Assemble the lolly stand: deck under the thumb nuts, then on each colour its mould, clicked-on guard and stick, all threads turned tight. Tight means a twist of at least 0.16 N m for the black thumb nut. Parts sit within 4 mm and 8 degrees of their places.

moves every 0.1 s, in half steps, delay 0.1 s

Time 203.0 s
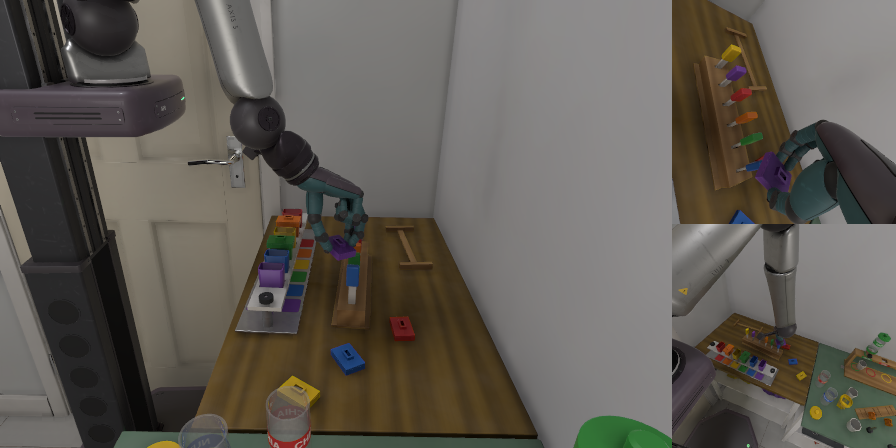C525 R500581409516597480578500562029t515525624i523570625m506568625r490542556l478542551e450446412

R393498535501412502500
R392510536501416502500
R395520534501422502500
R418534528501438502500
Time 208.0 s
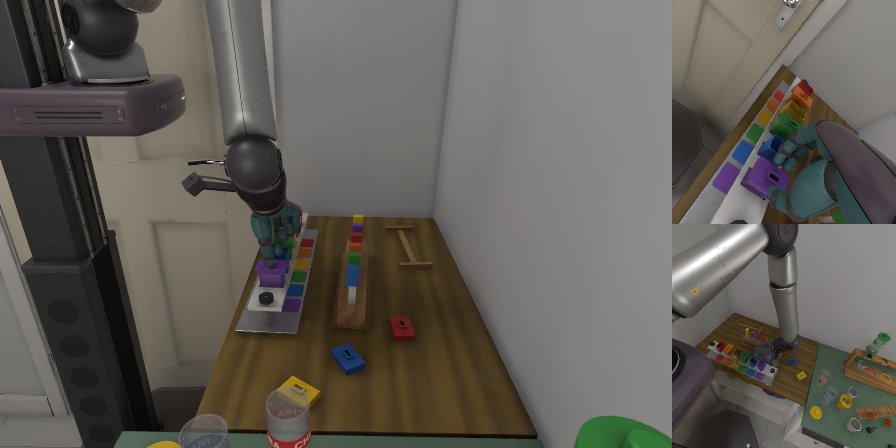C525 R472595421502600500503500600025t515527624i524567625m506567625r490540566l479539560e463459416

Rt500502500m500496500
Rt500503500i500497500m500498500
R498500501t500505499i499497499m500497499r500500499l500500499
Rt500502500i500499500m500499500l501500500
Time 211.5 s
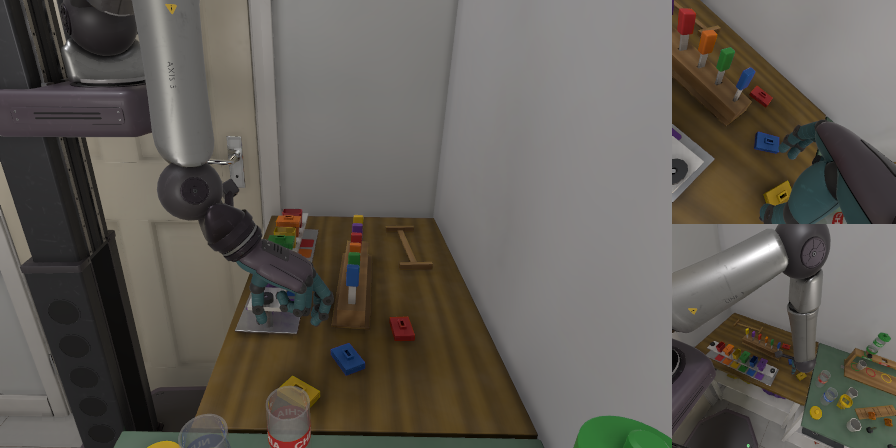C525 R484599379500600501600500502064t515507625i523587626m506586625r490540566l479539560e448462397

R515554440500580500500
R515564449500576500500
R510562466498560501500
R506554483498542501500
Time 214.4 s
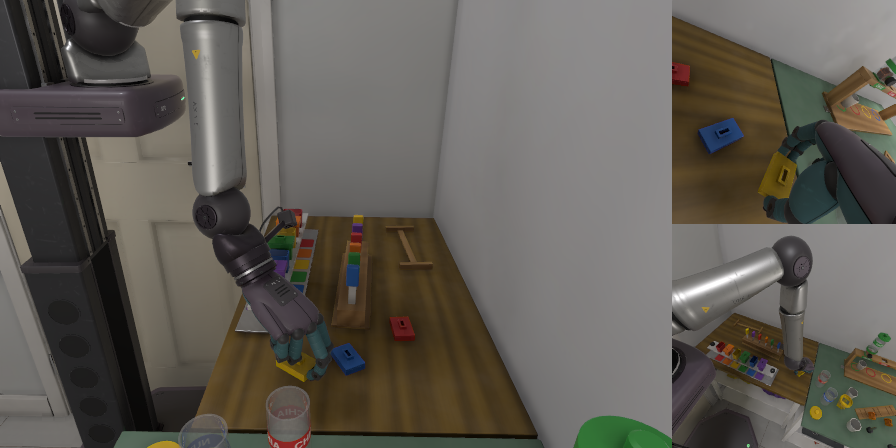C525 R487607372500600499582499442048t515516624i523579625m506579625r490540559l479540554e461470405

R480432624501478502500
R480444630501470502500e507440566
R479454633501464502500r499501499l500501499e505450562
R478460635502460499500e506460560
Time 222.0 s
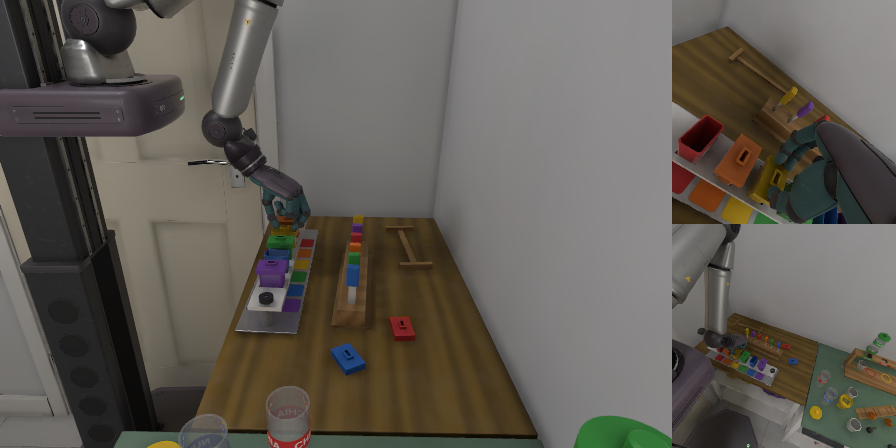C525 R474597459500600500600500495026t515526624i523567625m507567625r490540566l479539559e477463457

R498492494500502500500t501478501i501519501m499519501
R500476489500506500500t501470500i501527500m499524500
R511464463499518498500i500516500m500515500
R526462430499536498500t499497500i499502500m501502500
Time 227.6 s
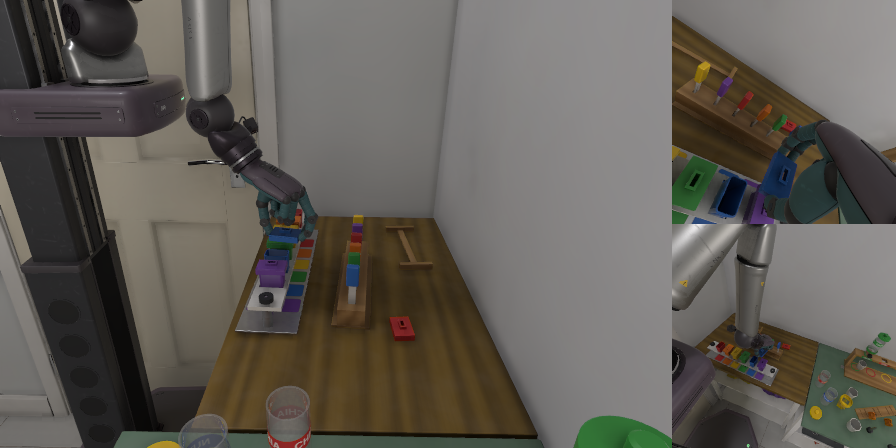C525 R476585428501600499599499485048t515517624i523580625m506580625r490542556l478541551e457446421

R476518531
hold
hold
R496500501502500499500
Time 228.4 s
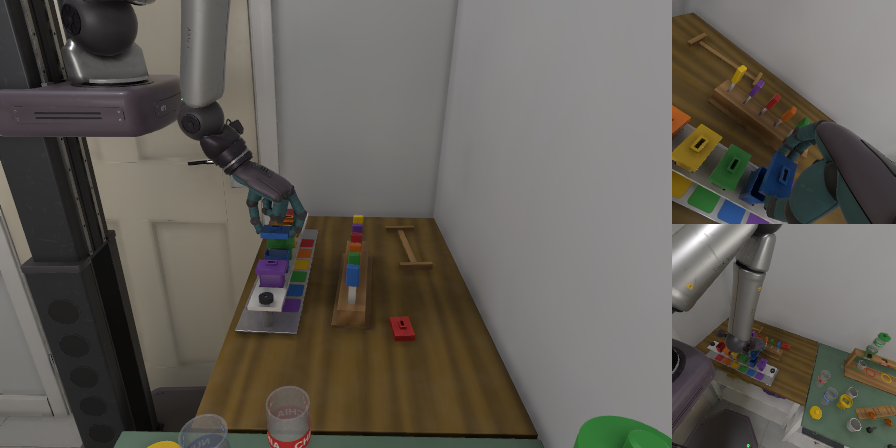C525 R472587434500600500600500493048t515517624i523580625m506580625r490542556l478541551e460450421

R503552512474496515500
R504540509479500512500
R501524502488500507500
R497512499
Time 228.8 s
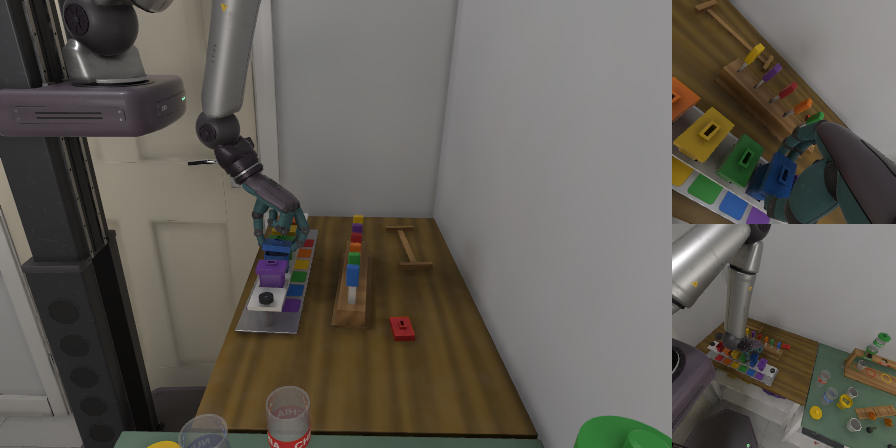C525 R473596435491599485599508494048t515517624i523580625m506580625r490542556l478541551e471458434

R492506497498500501500
R491502493
R491504493505500496500
R493506494512500491500
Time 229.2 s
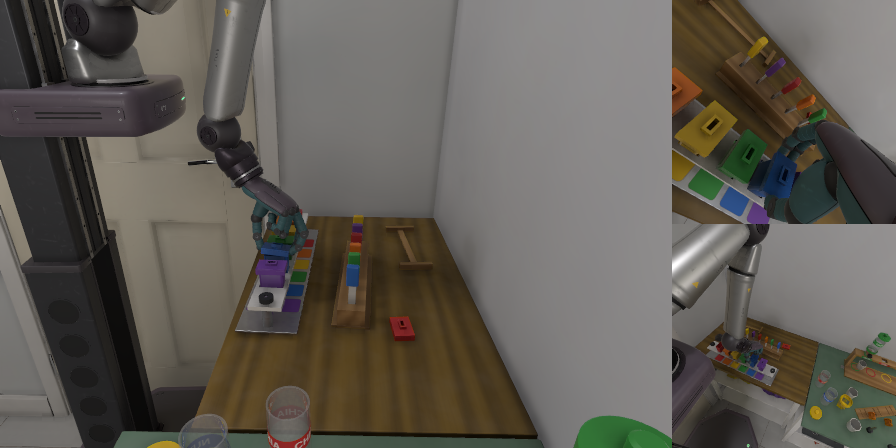C525 R472597434491598485599508494048t515517624i523580625m506580625r490542556l478541551e472459435

R493508494520500486500
R495506493524500484500
R496502495518500486500
hold
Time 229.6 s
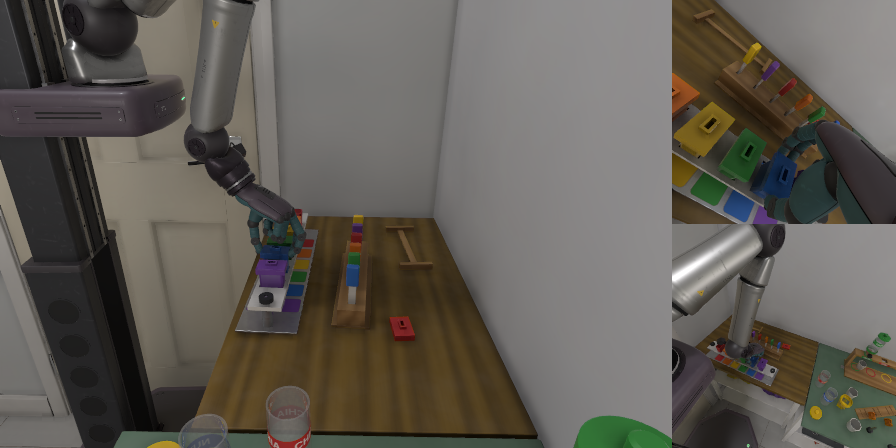C525 R471598434499600496600501494048t515517624i523580625m506580625r490542556l478541551e469463423

hold
hold
hold
R498502501
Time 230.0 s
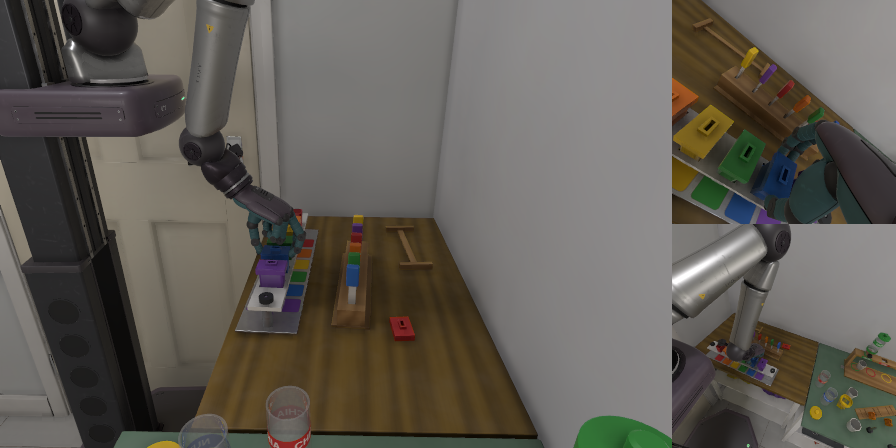C525 R472598434501600498600499494048t515517624i523580625m506580625r490542556l478541551e468464419

R500506500t500517497i500491499m500491498
Rt500506500i500497500m500497500
Rt500499500i500501500m500501500
R498500501t500497500i500504500m500503500
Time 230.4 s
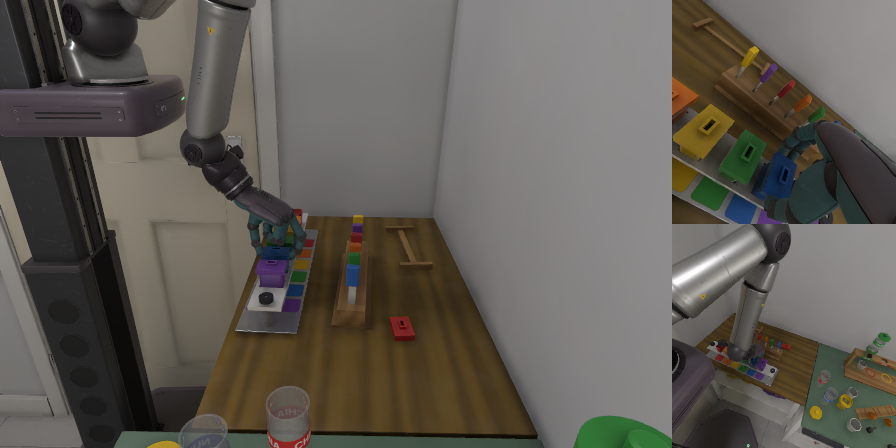C525 R472599434501600498600499494049t514516624i524580626m506580626r490542556l478541551e468465419

Rt500496500i500505500m500505500
Rt500494500i500505500m500505500r500499502l500499502
Rt501496500i500501500m500502500r500498506l500498505
Rm500499500r500500505l500499504
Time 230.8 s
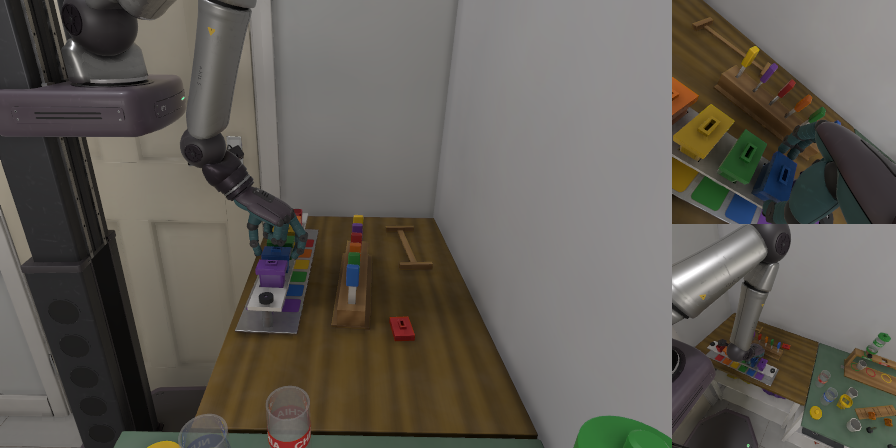C525 R472599434501600498600499494060t514510624i523585626m506585626r490541558l478541552e468465419

R498496501r500500503
R500482500503500501500r500500502l501500502
R501468497t500506500i500495500m500494500r500499504l501499504
R501470497t500512500i500488500m500488500r500499504
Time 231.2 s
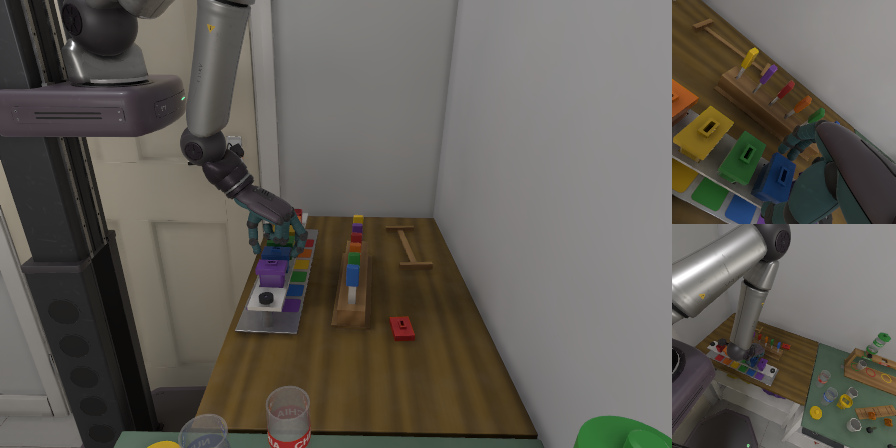C525 R472598434501600499600499494059t515510624i523584626m506584626r490541563l478540557e468464420

R501482497t500512500i500488500m500488500
R502498499t500502500i500499500m500498500r500500501
R502504499t500509498i500496499m500496498r500500499l500500499
Rt500503500i500496500m500498500r500501500l501500500
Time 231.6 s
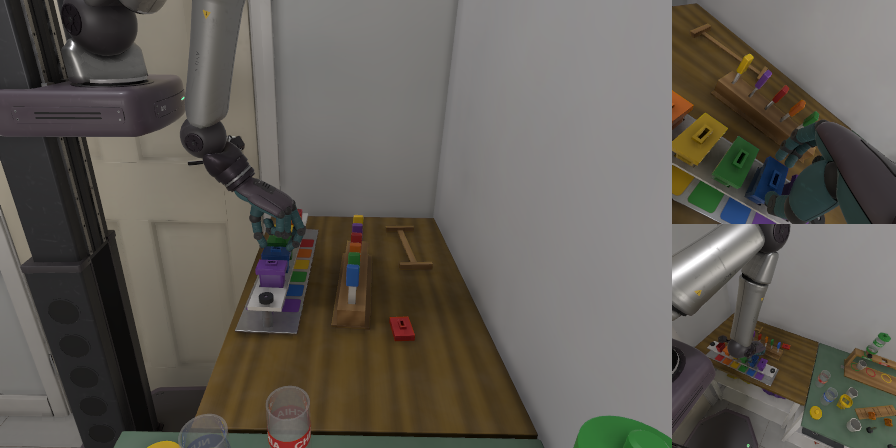C525 R473595433500600499600500494040t515520624i524575626m506574626r490540566l479539560e465459420

R497502499r500500501l501500500
Rt500504500i500497500m500497500r499500500
Rt500502500i500498500r500500501
Rt500506499i500496499m500496499r500500499l500500499
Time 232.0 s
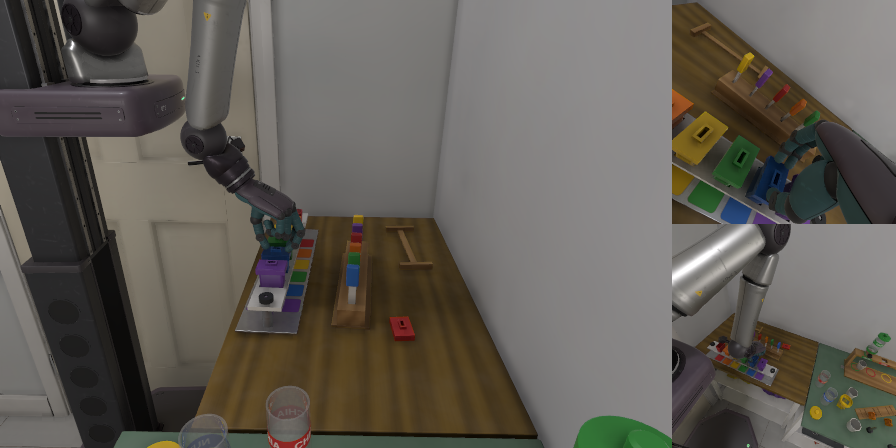C525 R473596433500600499600500494029t515526624i524569625m506569625r490540566l479539559e466460420

R498504501t500498500i500499500m500501500r501500500l499500500
R498512501t500499500m500500501
R498520501l500500501
R498526501t500499501r499500500
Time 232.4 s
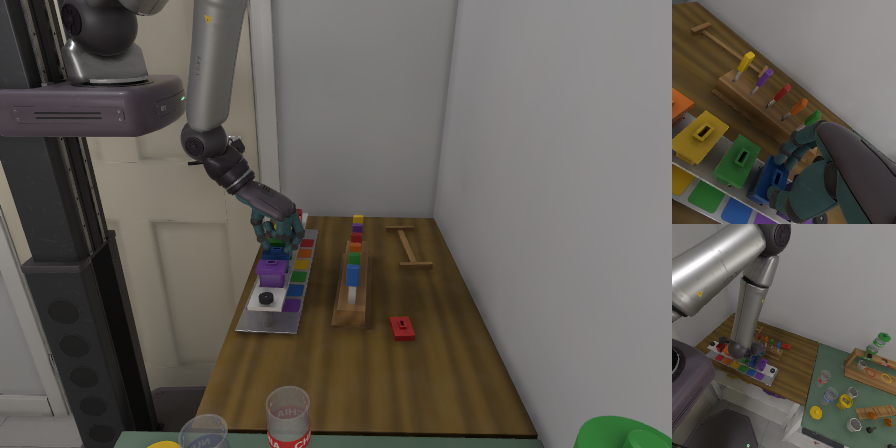C525 R473596433501600499600499494026t515526624i523567625m506568625r491540566l478539559e466461420

R497530499501500502500t500502500i500499500m500499500l501500500
R497528499t500508499i500497500m500497499r500500498l501501498
Rt501513497i499494499m500494498r500500497l501500497
Rt501514497r500500497l501500497
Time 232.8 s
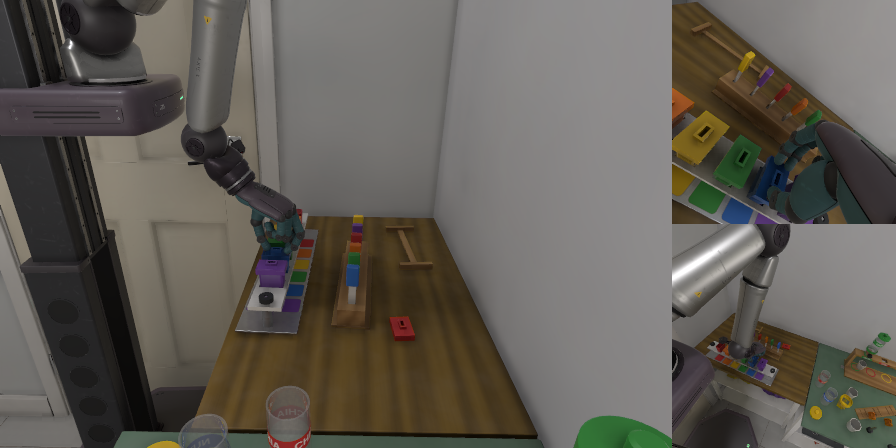C525 R473597434500600500600500494026t515526623i523567625m506566624r490540565l479539559e466461420

Rr500500497l500500497
Rt501512498i500494499r500500497
R497520499t501510498i500495499m500501500r500500498
R497506499t500504500i500499500m500505502r500500502l501500501
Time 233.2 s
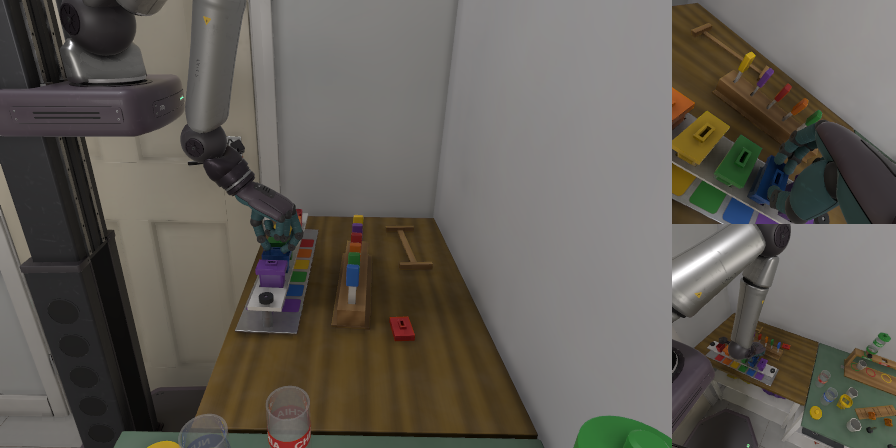C525 R473597434501600500600499494023t515527623i523567625m506562623r490540561l479539555e466461419

R501490497498502501500t500490501i500510500m500516502r500501504l500500503
R505474496500508500500t499478502i501520501m500523502r500500504
R523460487500522500500t500477501i500520501l500500503
R546454474500544500500t500488500i500510500r500500502
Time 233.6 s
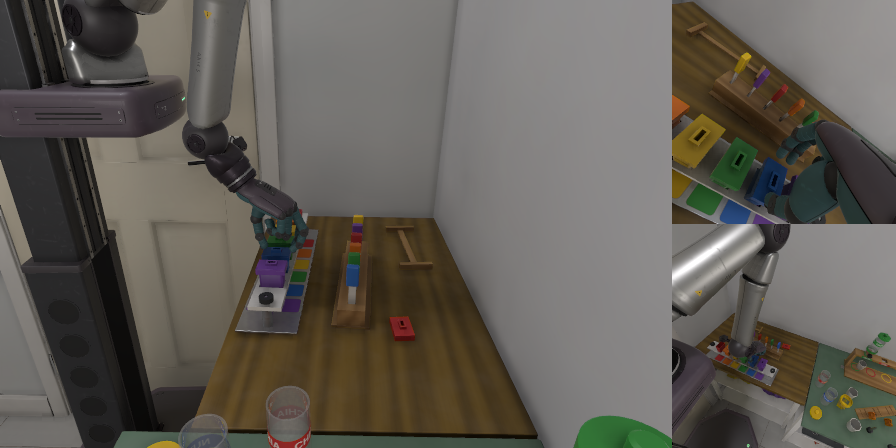C525 R473594433500600500600500491052t515514625i524581626m506581625r490540565l479539558e465459420

R566456466500564500500
R575464462499576498500
R577472461499580498500
R575480462498582501500
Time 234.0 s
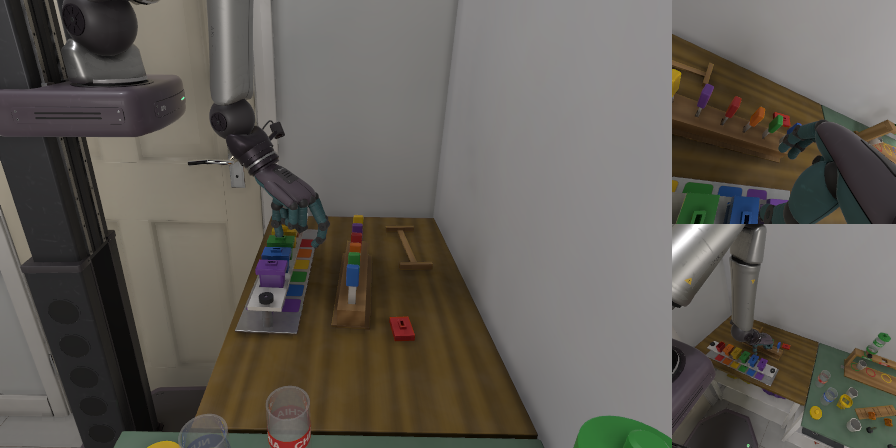C525 R485587427500600500589500454065t515507625i524586625m506586625r490540566l479539560e463449429

R570486464498578501500
R563490469500570500500
R557492471499564498500
R556496472499560498500e521522582
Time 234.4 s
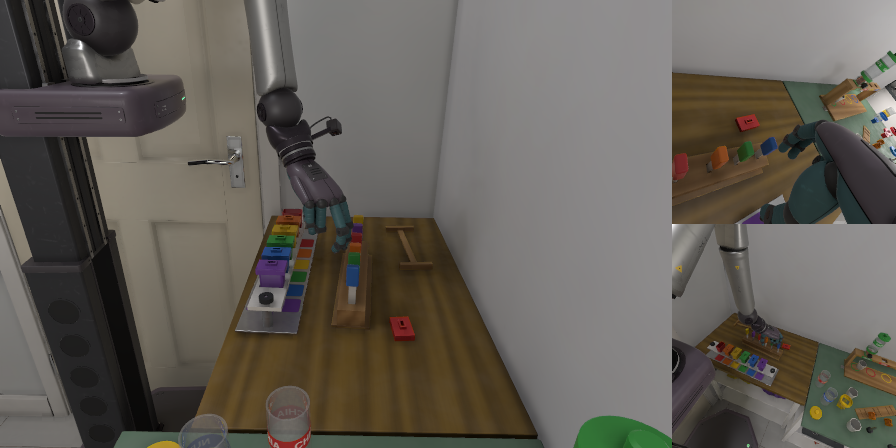C525 R498585420500600500558500419065t515507625i524586625m506586625r490540566l479539560e466446447

R557498471499556498500e519524533
R557504471500554500500e516526481
R567514463500552500500e522540446
R582530453500550500500e531564432
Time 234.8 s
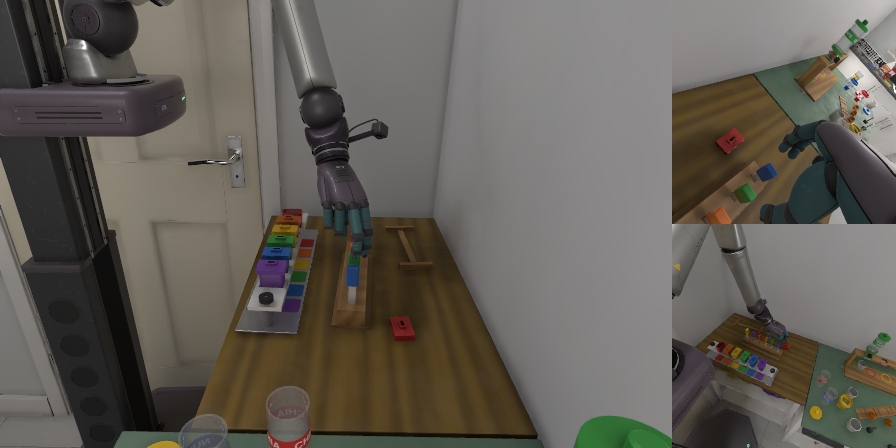C525 R510585414501600499524499403065t515507625i524586625m506586625r490540566l479539560e471452452

R592552449501538502500e541590435
R590576450501522502500
R573598461
R553610471
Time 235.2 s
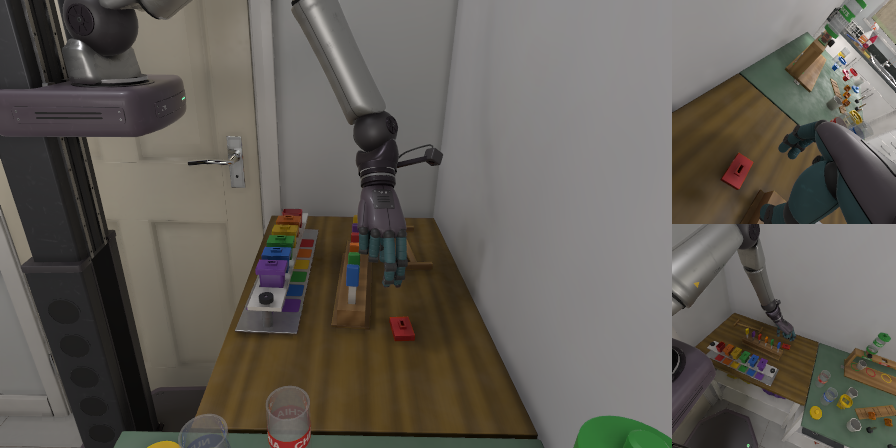C525 R525595407499600500507500400065t515507625i524586625m506586625r490540566l479539560e476464444

R530602484
R513580490
R505550496
hold
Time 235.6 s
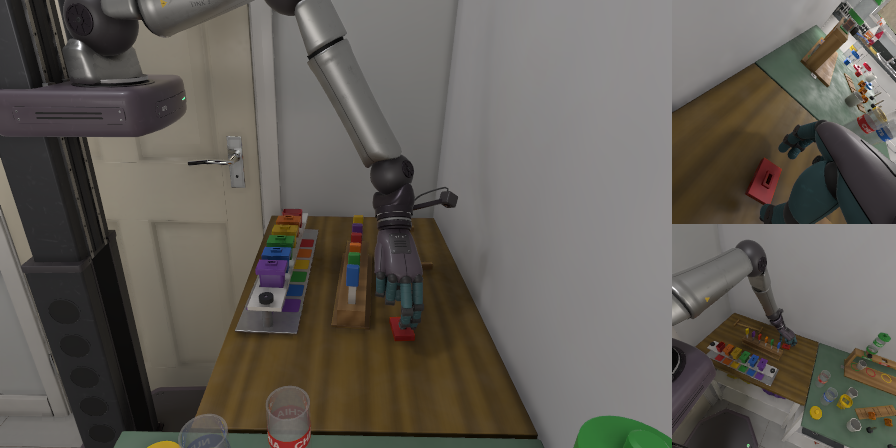C525 R531612403499600500506500400065t515507625i524586625m506586625r490540566l479539560e481484440

hold
hold
R498510501501500497500
R497522499
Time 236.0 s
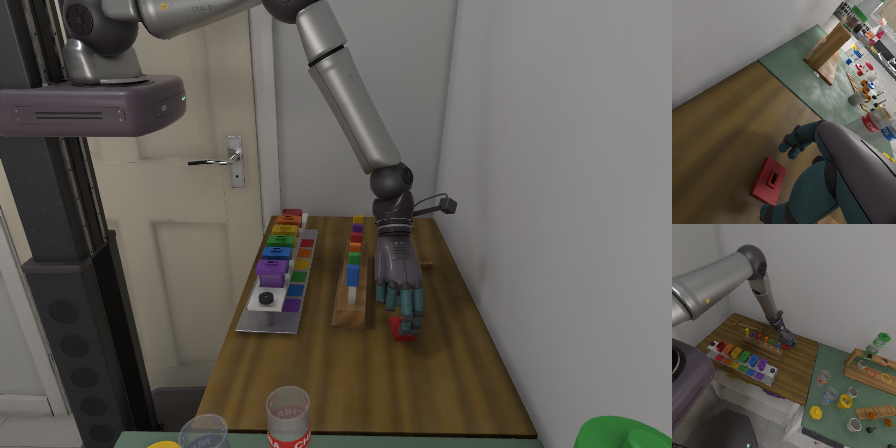C525 R531615403500600500506500400065t515507625i524586625m506586625r490540566l479539560e482487440

R497530499
R497528499e505530507
R498520501
R498510501t500506500i500494500m500494500
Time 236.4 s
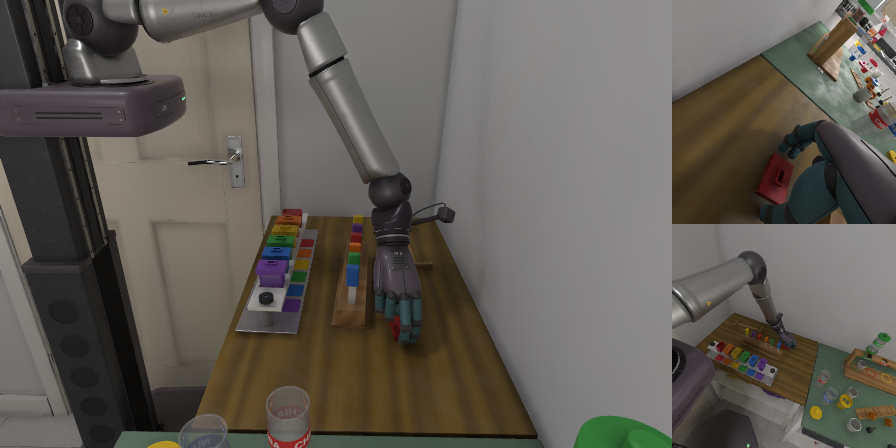C525 R531620403501600500507500400065t515507625i524586625m506586625r490540566l479539560e482492440

Rt500502500i500499500m500499500
R497500499t500510499i500496500m500495499r500500499l500500499
Rt501518498i499492499m500491498r500500497l500500497
Rt501524496i499487499m500488498l501500497
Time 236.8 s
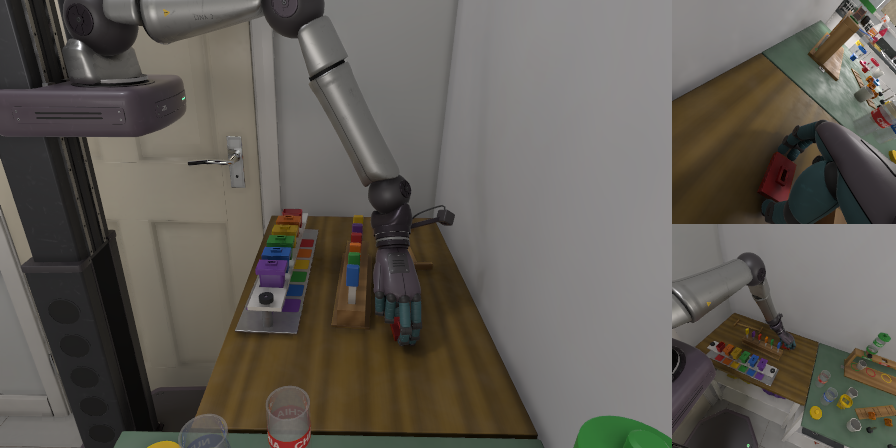C525 R531620403501600500507500400053t515514624i524582625m506582625r490540566l479539559e482492440

Rt501520496i499488499m500489498r500500497
R497494499t501521496i499487499m500487498r500500497l501501498
R498478501t501521496l500500498
R497452503t501522496r500500497l500500498
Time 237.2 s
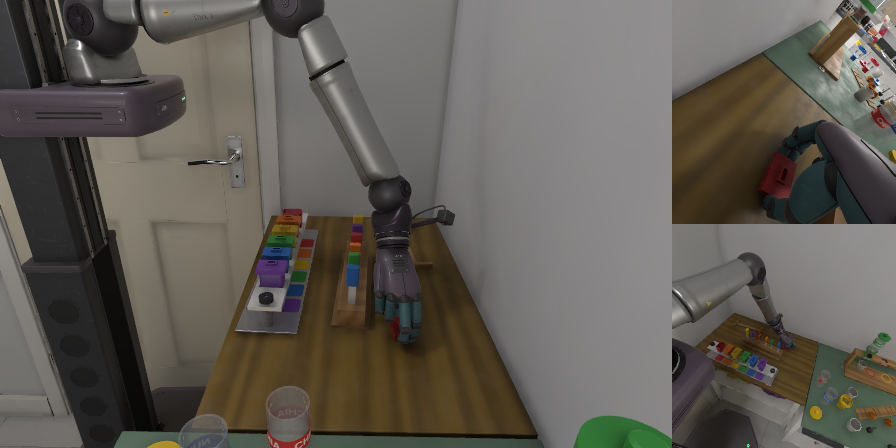C525 R531620403501600500506500400048t515517624i523579625m506579625r491540562l479540556e482492440

R490416513r500500497l500500498
R481388523
R468376545r499501497l500501498e474378527
R455380565e467378541
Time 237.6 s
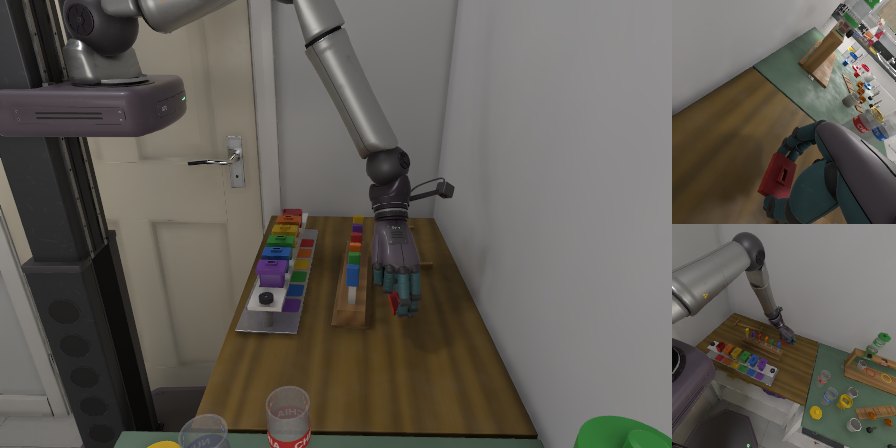C525 R528602407501600500506500400048t515516624i523579625m506579625r490540558l479540553e479474442

R443394585e463388553
R433412597r500501499l500501499e461400558
R424430607501488502500
R420446615501472502500
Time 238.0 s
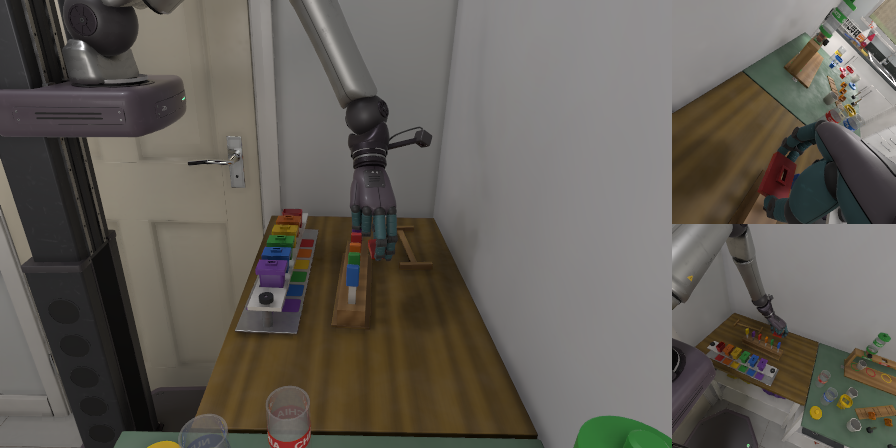C525 R519586421501600500507500400048t515516624i523579625m506579625r490541557l478541552e474458450

R417462618501450502500r500502499
R417474618500432500500
R420484613500422500500
R421492610500416500500
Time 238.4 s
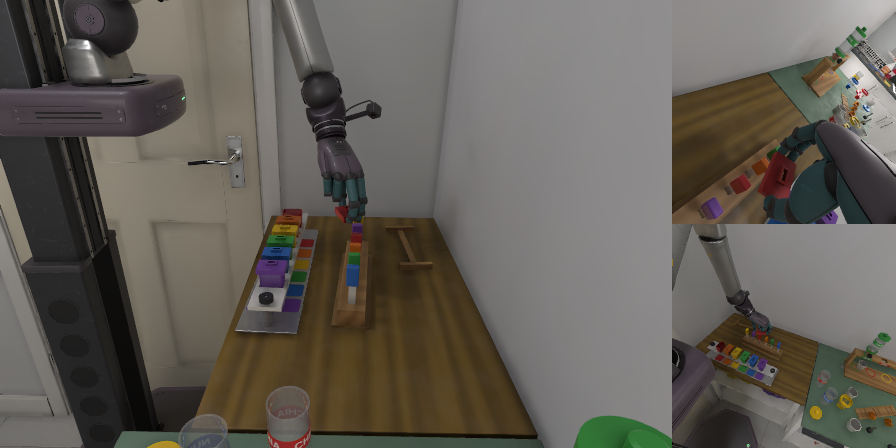C525 R505580442501600500538499408048t515516624i523579625m506579625r490543556l478542551e466445464

R423498605499416503500
R425504605501414502500
R427510606501414502500
R426514608502414499500
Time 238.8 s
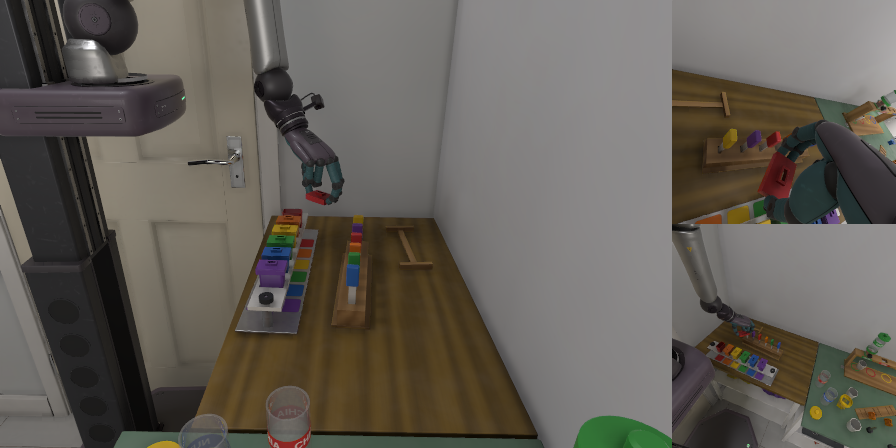C525 R490580464500600499583500445048t515516624i523579625m506579625r490543556l478542551e460441475

R425520611502420499500e520528514
R427526606502428499500
R444532582502448499500
R463532553502466499500
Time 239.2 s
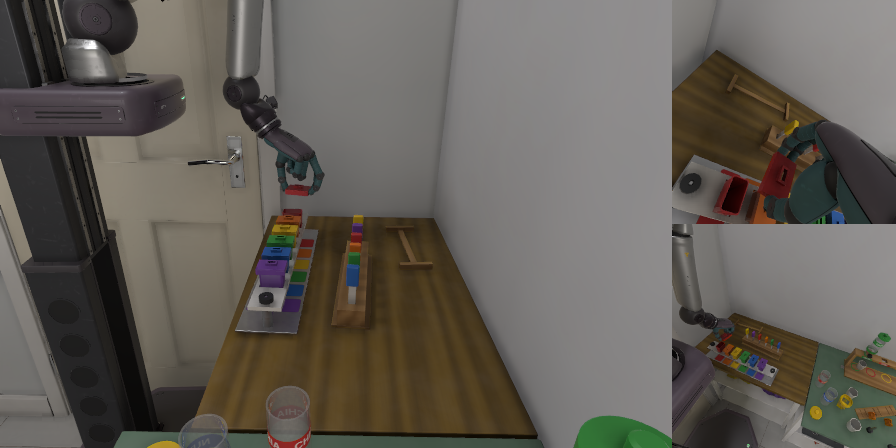C525 R478583481500600499599500483048t515516624i523579625m506579625r490543556l478542551e463444478

R480524525
hold
R497502499500498500500
hold
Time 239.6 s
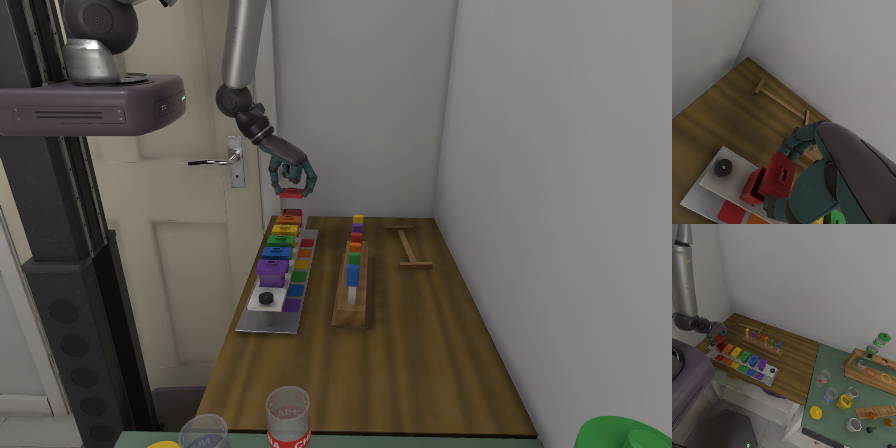C525 R475587486501600500600499493048t515516624i523579625m506579625r490543556l478542551e466451482

hold
R501522502490498508500
R503544507480496514500
R504552509476496516500
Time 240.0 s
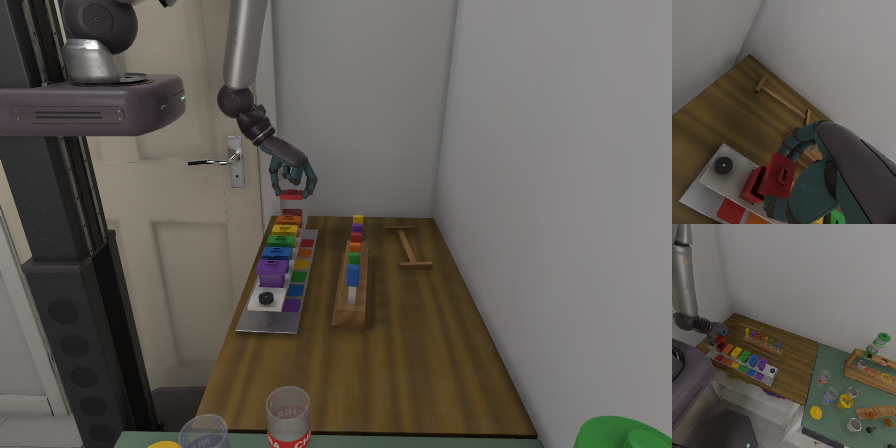C525 R475589486498600497600502495048t515516624i523579625m506579625r490543556l478542551e466451482

R503540507481498512500
R501524502488500507500
R497512497
R493504494
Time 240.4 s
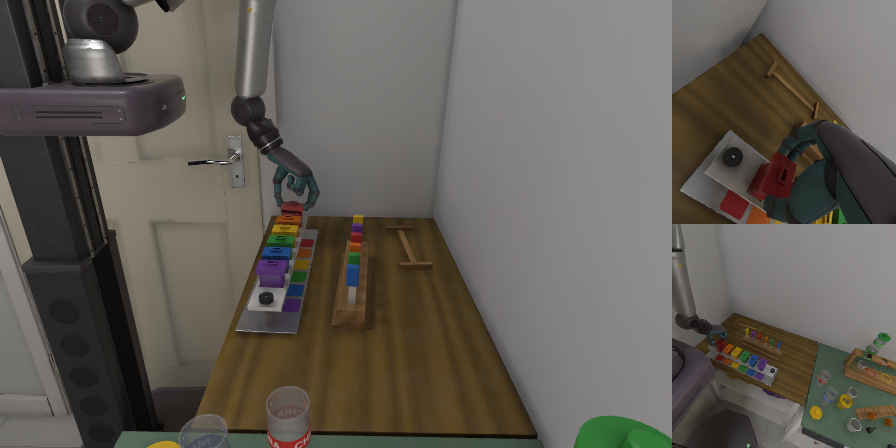C525 R476597487491598485600509495048t515516624i523579625m506579625r490543556l478542551e465456493

R491502493502500499500
R492504490507500495500
R494506491512500491500
R494508491518500486500
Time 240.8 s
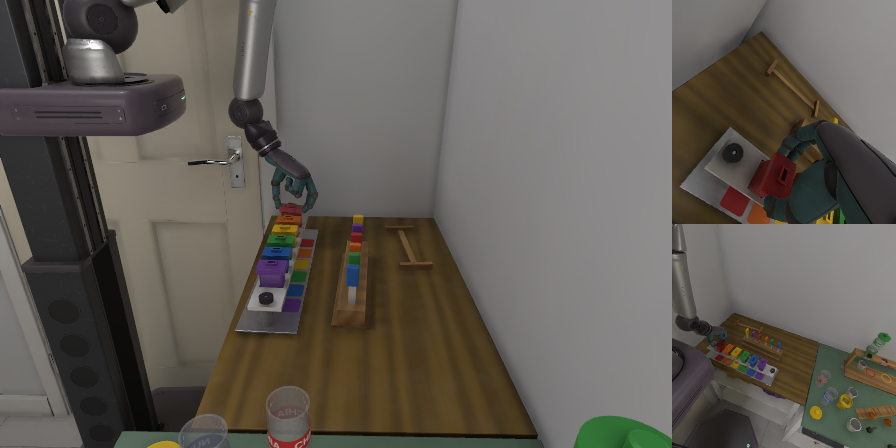C525 R475597486492599487600507495048t515516624i523579625m506579625r490543556l478542551e466457492

R493506494524500484500
R494502496519500488500
R497500497
hold
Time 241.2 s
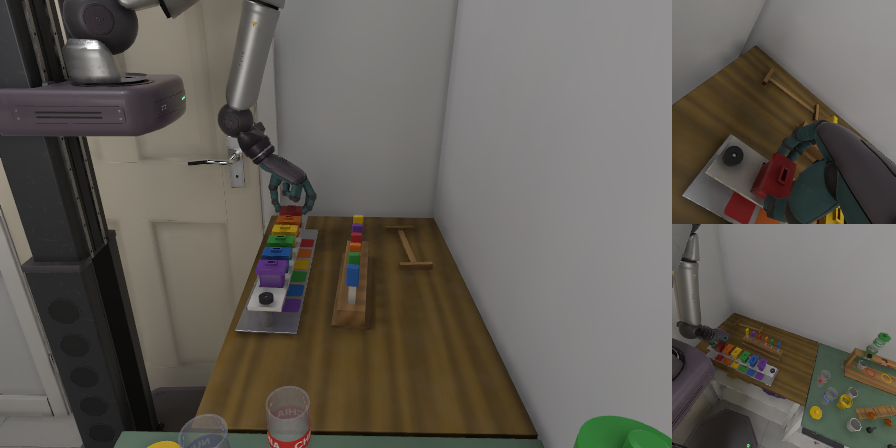C525 R475598486500600499600500496048t515516624i523579625m506579625r490543556l478542551e472463485

R497500499502500499500
hold
hold
R501502497
